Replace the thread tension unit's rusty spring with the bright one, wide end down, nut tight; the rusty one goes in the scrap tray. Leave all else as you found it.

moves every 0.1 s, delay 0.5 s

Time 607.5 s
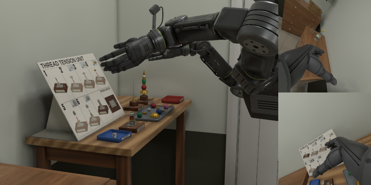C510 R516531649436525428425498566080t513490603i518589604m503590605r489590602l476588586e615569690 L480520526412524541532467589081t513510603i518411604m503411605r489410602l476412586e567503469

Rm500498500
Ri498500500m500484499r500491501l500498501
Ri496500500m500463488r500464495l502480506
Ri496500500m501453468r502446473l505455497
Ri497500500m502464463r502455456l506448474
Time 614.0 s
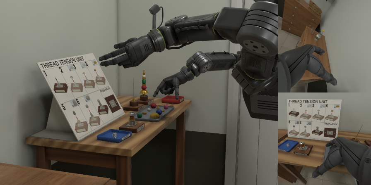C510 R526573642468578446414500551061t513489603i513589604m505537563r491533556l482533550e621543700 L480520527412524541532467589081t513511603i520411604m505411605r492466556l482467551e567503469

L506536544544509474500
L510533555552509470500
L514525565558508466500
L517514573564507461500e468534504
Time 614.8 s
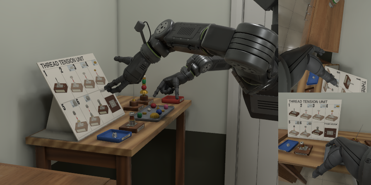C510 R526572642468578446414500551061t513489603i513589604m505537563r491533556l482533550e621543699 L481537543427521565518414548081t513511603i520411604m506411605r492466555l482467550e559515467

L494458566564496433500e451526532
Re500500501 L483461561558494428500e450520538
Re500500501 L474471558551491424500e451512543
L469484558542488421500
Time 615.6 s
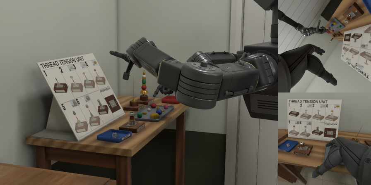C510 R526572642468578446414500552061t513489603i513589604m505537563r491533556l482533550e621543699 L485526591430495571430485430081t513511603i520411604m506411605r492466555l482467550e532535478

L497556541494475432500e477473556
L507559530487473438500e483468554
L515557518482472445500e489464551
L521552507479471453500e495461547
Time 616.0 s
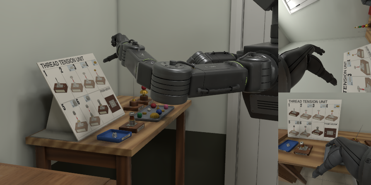C510 R526572642468578446414500552061t513489603i513589604m505537563r491533556l482533550e621543700 L474526610432534565468567433081t513511603i520411604m506411605r492466555l482467550e517535494

L524544497477471460500e499462544
L525535489476472466500e503464540
L525526484476474472500e505467536
L524518481478476477500e507470532
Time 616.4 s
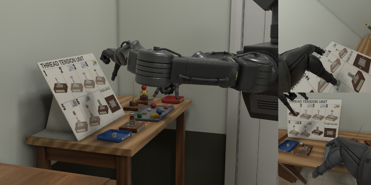C510 R526572642468578446414500552061t513489603i513589604m505537563r491533556l482533550e621543700 L472545625464579550542561433081t513511603i520411604m506411605r492466555l482467550e509527512

R501499500 L521510481480479482500e508474527
L518505483483482486500e507480522
L515502486487487489500e506484518
L511501490491491493500e505488513
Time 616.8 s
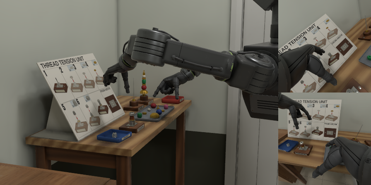C510 R526572642468578446414500551061t513489603i513589604m505537563r491533556l482533550e621543700 L480562625498598521582514445081t513511603i520411604m506411605r492466555l482467550e508515526

L507500494494495496500e503494509
Le501498506
hold
hold
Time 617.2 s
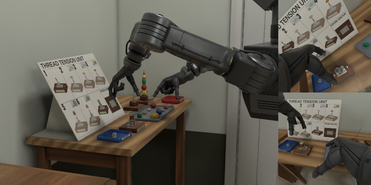C510 R526572643468578446414500551061t513489603i513589604m505537563r491533556l482533550e621543700 L488567618519598501593483468081t513511603i520411604m506411605r492466555l482467550e511506535

hold
hold
hold
L501499499
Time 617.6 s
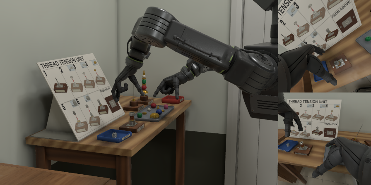C510 R526572643468578446414500551061t513489603i513589604m505537563r491533556l482533550e621543700 L491567615525597494594474478081t513511603i520411604m506411605r492466555l482467550e512503538

L501499498
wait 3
L502505502500521500500t500498501i500505501m500502500
L504510504500542500500t500493501i500511501m500508500
L505514505500559500500t500489501i500514501m500512500e491522488
L505515505501565500500t500488501i500512500m500512500e491525489
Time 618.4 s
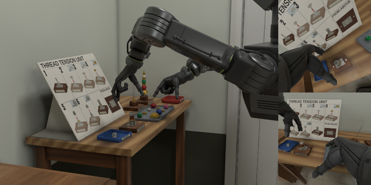C510 R526572643468578446414500551061t513489603i513589604m505537563r491533556l482533550e621543700 L491567615525597494594474478081t513511603i520411604m506411605r492466555l482467550e512503538

L505515505501567500500t500488500i500511500m500512500e491527493
L504515504501567500500t500488500i500511500m500512500e490531498
L504514504501567500500t500489500i500512500m500512500e491530504
L504514503501567500500t500488500i500510500m500512500e492530509
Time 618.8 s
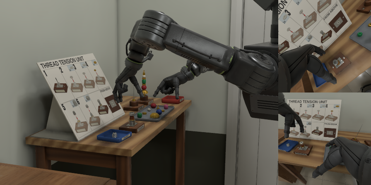C510 R526572643468578446414500551061t513489603i513589604m505537563r491533556l482533550e621543700 L491569616523596487584474453076t513506604i520419606m505415605r492466555l482467550e511505536

L505513502501567500500t500490500i500506500m500505500e493528516
L505512501501567500500t500497500m500505500e495525519
L504511500501567499500t500497500m500503500e497518526
L504511499501567499500t500497499i500502499m500503499e501502531
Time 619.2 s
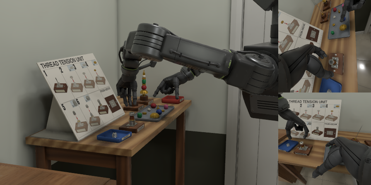C510 R526572643468578446414500551061t513489603i513589604m505537563r491533556l482533550e621543700 L492574617508596474529473408047t513492605i520433606m505431605r492466555l482467550e508513534

L503509498500567500500t501490498i500506499m500505499r500500498l501500498e505488536
L503507498500567500500t500499500i501500500m500501500r499500500l501500500e508481541
L502505498500567500500i500498501m500499501r500500501e513474544
L501504498500564500500r500500501l500500501e519466547
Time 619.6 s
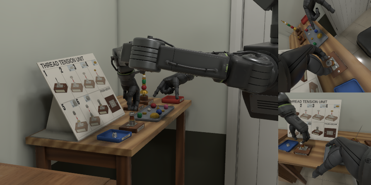C510 R526572643468578446414500551061t513489603i513589604m505537563r491533556l482533550e621543700 L493579618488596476457473414029t513482605i520441606m505439605r492466555l482467550e506522537

L500502498500546500500m500499500e518471536
hold
hold
hold
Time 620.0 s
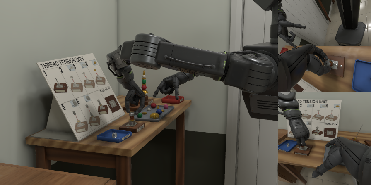C510 R526572643468578446414500551061t513489603i513589604m505537563r491533556l482533550e621543700 L493582618476597491409474468021t513477604i520444605m505443605r491466555l482467550e507521547

hold
hold
hold
Lt500494500i500507499m500505500
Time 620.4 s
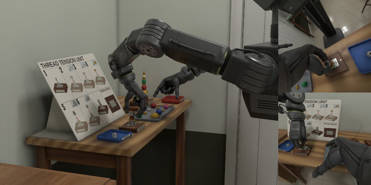C510 R526572643468578446414500551061t513489603i513589604m505537563r491533556l482533550e621543700 L493583618475597504404474515026t513480605i520441606m505441605r492466556l482467550e512512559

hold
Lm500505500
L501500499500496500500t500497499i500501500m500501500
L501500500500476500500t501485495i499506498m499505497r500500498l500500498e494508488
L501500501500452500500t503475490i498511496m499510495e490512475
L500500501501434500500t503472488i498513495m499511495r500500497l501500498e487514466
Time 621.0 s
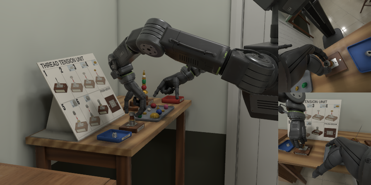C510 R526572643468578446414500551061t513489603i513589604m505537563r491533556l482533550e621543700 L493583618475597504405474516024t513479605i520442606m505442605r492466555l482467550e512511560

L500499501501426500500t505472488i498513495l501499498e489512460
L500499501501424500500m500510496r500500498e492508461
L499499501501423500500t506474488r500500498l500500498
L499500501501423500500t505476490r500500498l500500498e500493474
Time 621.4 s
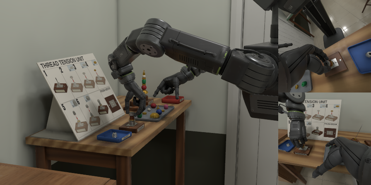C510 R526572643468578446414500551061t513489603i513589604m505537563r491533556l482533550e621543700 L493583618474597502404474509017t512476604i520447605m505446605r492466555l482467550e512512559

L498500500502423500500t505478491i498512496m500509496r500500498e502490478
L498500500502423500500t505481493i498511496r500500498l500500498e501495483
L498501499502423500500t505483493m500509496r500500498e502494489
L498501499502423500500t504484494m500508496r500499498l500499498e501497497
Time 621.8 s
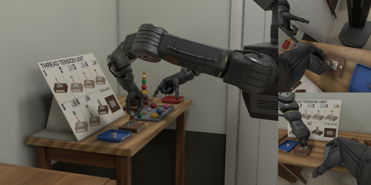C510 R526572643468578446414500551061t513489603i513589604m505537563r491533556l482533550e621543700 L493583618479596482426473439013t511473604i520448605m504447604r492466552l483467547e508515547

L499501498501422501500t504485495i498511496m500508497e502495506
L499501497501422501500
L499501497501422502500t504483493i498512495m500509496r500499499l500499499
L500501496500423502500e507488531
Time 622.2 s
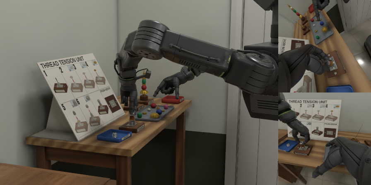C510 R526572643468578446414500551061t513489603i513589604m505537563r491533556l482533550e621543700 L493583618500596472500472404012t512472603i520447605m505447604r492466550l482467545e508512539

L500501496500423501500e510486537
L501501496499423501500t504483494i497512496r499499500e511488540
L501501496499422501500t503484495i497511496m500507497e514487543
L502501496498422501500t503486495m500506497l500500501e516488544
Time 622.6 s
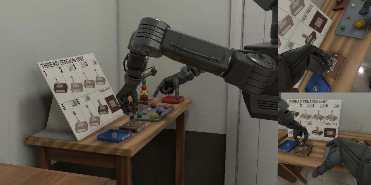C510 R526572643468578446414500551061t513489603i513589604m505537563r491533556l482533550e621543700 L493583618522596483575473439013t512472603i520447605m505447605r492466548l482466543e509510539

L502501497498426501500t503485495r500500501e517491541
L502500497498447501500
L502500498499471501500t503482494
hold
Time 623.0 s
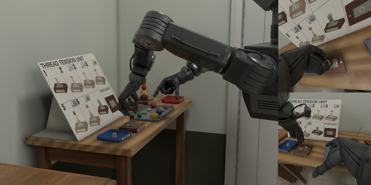C510 R526572643468578446414500551061t513489603i513589604m505537563r491533556l482533550e621543700 L493583618527596506594473519012t513472603i521447605m505447604r492465547l482465543e512505549

Lt503480493i498512496m500507497
hold
Lt503479492i498513495m500509496
Lt502490497i499507498m500505498
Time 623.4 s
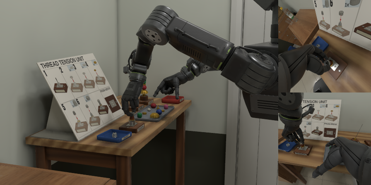C510 R526572643468578446414500551061t513489603i513589604m505537563r491533556l482533550e621543700 L493583618514596523551473582014t513474603i520447605m505448604r491464548l481465544e517502561

L500502498t500501500i500501500m500501500
L500502498499513500500t500502500i500499500m500499500
L499502499499537500500t500502500i500498500m500498500e498497491
L499501500500558500500t500501500i500498500m500497500
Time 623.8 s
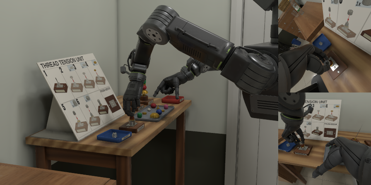C510 R526572643468578446414500551061t513489603i513589604m505537563r491533556l482533550e621543700 L493583618511596524543474587013t513472603i520447605m505447604r491464548l481465544e517502562

L499500501500571500500i500498500
L500499501500576500500e487507464
L500499502500578500500e482520458
L501499502501578500500e480529455
L501499502501577501500t500501500e481534457
L501499501501577501500
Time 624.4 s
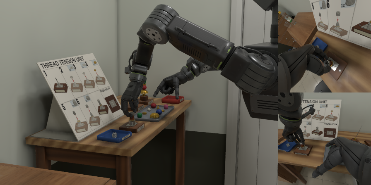C510 R526572643468578446414500551061t513489603i513589604m505537563r491533556l482533550e621543700 L493583618518597518567474569019t513477604i520445605m505445604r491464548l481465544e517501560

L502499501501577501500
L502499501501578500500
L502499500501578500500e493527488
L502499500502577500500m500501499
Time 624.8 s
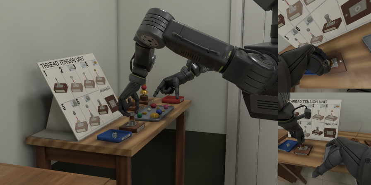C510 R526572643468578446414500551061t513489603i513589604m505537563r491533556l482533550e621543700 L493583618527596497596473493020t513476604i520443605m505444605r491464548l481465544e512505547

L503499499502577500500
L503499499501577499500e496523515
L503500499501578499500e498517524
L503500499501578499500m500500501e500507533
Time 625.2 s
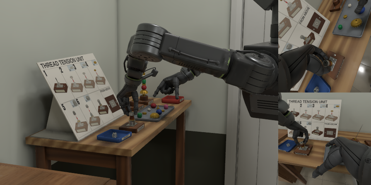C510 R526572642468578446414500551061t513489603i513589604m505537563r491533556l482533550e621543700 L493583618515596477555473421021t513477604i520443605m505443605r491464548l481465544e507515537

L504500498501578499500e504492539
L503499497500577500500e509478543
L503499497500577500500r500500502l500500501e518460551
L501498497500564500500e521459548
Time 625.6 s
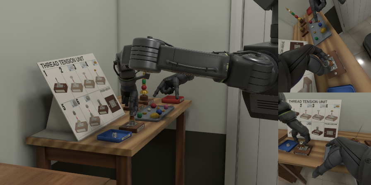C510 R526572643468578446414500551061t513489603i513589604m505537563r491533556l482533550e621543700 L493583618493596474474473407021t513477604i520443605m505444604r491464548l481465544e505523537

L500497498500540500500
Lr500501500l500501501
L499498498
hold
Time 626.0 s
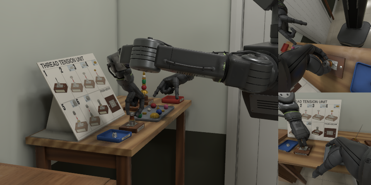C510 R526572643468578446414500551061t513489603i513589604m505537563r491533556l482533550e621543700 L493584618476597489411474462021t513478604i520443605m505444605r491464548l481465544e506522548

hold
Lt500498500i500502500m500502500r500501506l501501505
Lt500497500i500504500m500504500
Li500504500l501501504
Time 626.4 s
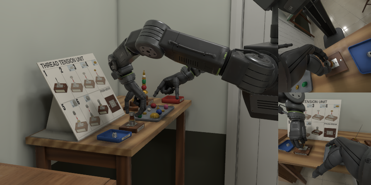C510 R526572643468578446414500551061t513489603i513589604m505537563r491533556l482533550e621543700 L494583618475597504404475515023t513479604i520443605m505444605r491465550l481465545e512512559

L501499499500496500500t499500500i499500500m500499500
L501500500500476500500t500493498i499502499m500502499r500500499l500500499e495506490
L500500501500452501500t501486496i499506498m500505497r500500497l500500498e491509478
L500500501500434500500t502482494i499508497m500508496l501500498e489511467
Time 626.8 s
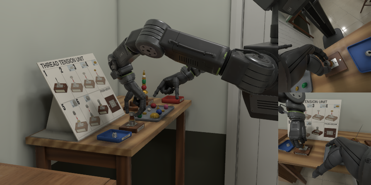C510 R526572643468578446414500551061t513489603i513589604m505537563r491533556l482533550e621543700 L493583618475597504405475516021t513478604i520444605m505444605r492466551l481466546e512512559

L500499501501426500500m500507497l501500498e489512461
L500499501501424500500i499508498m500508498r500500498l501499498e492509461
L499499501501423500500t503484495r500500498
L499499500501423500500r500500498l500500498e500493472
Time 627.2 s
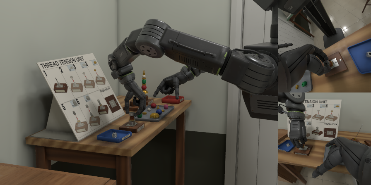C510 R526572643468578446414500551061t513489603i513589604m505537563r491533556l482533550e621543700 L493583618474597502404474509018t512477604i519446605m505446605r492466555l482467550e511512558

L498499500502423500500r500500498l500500498e502490478
L498500499502423500500e502492483
L498500498502423500500i499509497m499508496r500500498l500500498e502494490
L499500498501423500500e502493499
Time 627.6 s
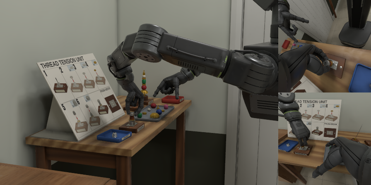C510 R526572643468578446414500551061t513489603i513589604m505537563r491533556l482533550e621543700 L493583618479596482426473438015t512475603i519447605m505447604r492466552l483467547e508515547

L499500498501423501500e502494506
L499499497500423501500t503485495i498509497m500508497r500499499l500499499
L499499497500423501500
L500499496500423501500
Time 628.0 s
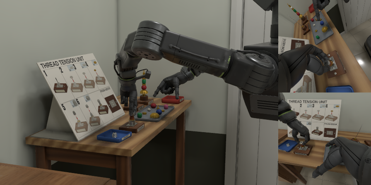C510 R526572643468578446414500551061t513489603i513589604m505537563r491533556l482533550e621543700 L493583618500596473501473404015t512474603i520447605m505447605r492466550l482467545e508512539

L500500496499422502500e509487537
L501500496499422501500m500507497r500499499l500499499e511488540
L502500496498422501500e515486544
L502500496498423501500e518486545
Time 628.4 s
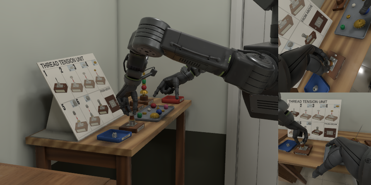C510 R526572643468578446414500551061t513489603i513589604m505537563r491533556l482533550e621543700 L493583618522596483575473439014t512474603i521447605m504447604r492466549l482466544e509510539

L502500497498427501500e517490542
L502499497499448501500
L501499498499471501500
hold
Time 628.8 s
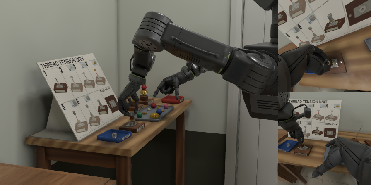C510 R526572643468578446414500551061t513489603i513589604m505537563r491533556l482533550e621542700 L493583618527596506594473520014t513475604i520447605m505448604r492465548l482465543e512506549

hold
hold
hold
Lt501491498i499504499m500503499
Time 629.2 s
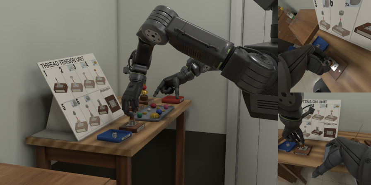C510 R526572643468578446414500551061t513489603i513589604m505537563r491533556l482533550e621542700 L493583618514597522550474582014t513475604i520447605m505448604r492465547l482465542e517502561

L500500499501504500500t501500500i500501500m500501500
L500500499501525500500t500501500i500499500m500499500
L499500500500548500500t500501500i500498500m500498500e497496484
L499499501500566500500t500501500i500497500m500497500
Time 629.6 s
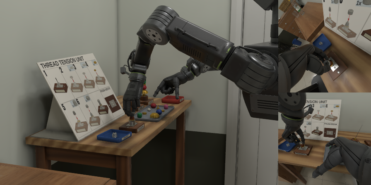C510 R526572643468578446414500551061t513489603i513589604m505537563r491533556l482533550e621542700 L493583618511597523542475587014t513475604i520448605m505448604r492465547l482465542e517502563

L500499502500574500500t500501500
L501499502500577500500e484514460
L501499502500577500500i500499500m500498500r500500501l500500501e481523457
L500499502501577500500i500499500l500501502
L501499502501577500500
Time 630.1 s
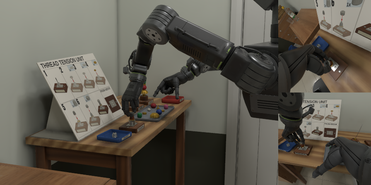C510 R526572643468578446414500551061t513489603i513589604m505537563r491533556l482533550e621543700 L493583618516597520561474575018t513477604i520446605m505447604r492465547l482465542e517501560

L502499501501577500500r500500502e490523470
L503499501501577500500t500501500m500499500l501501503
L502499501502577500500i500499500r500501505
L502499500502577500500l501501503
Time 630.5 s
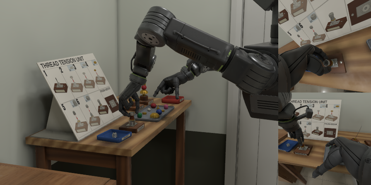C510 R526572643468578446414500551061t513489603i513589604m505537563r491533556l482533550e621543700 L493583618526596500596474503021t513478604i520443605m505444604r492465547l482465542e513504549

L502499500502577500500e492531501
L503499499501577500500m501499501r500500502
L504499499501577499500l500500501e496520520
L504500499501577499500r500500502l500500501e498515528
